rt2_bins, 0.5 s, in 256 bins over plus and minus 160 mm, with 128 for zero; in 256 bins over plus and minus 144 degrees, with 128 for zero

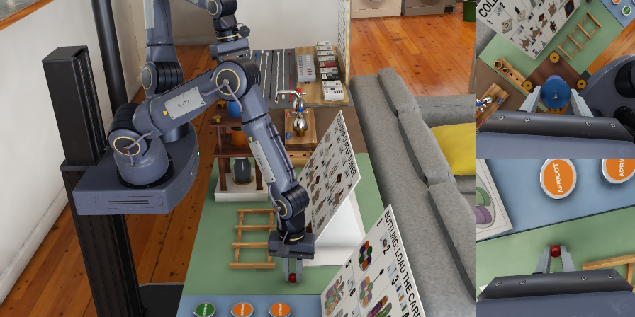R 467 -379 16, 0 0 -100, -99 14 0, 19. L 310 90 376, 12 -17 -98, -80 -61 1, 58. Base. Camera 474 -1479 933, -10 88 -46, 99 7 -7

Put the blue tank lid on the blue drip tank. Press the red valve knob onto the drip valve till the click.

0 128 128 136 128 128 128 253 128 128 134 128 128 128 87 128 128 128
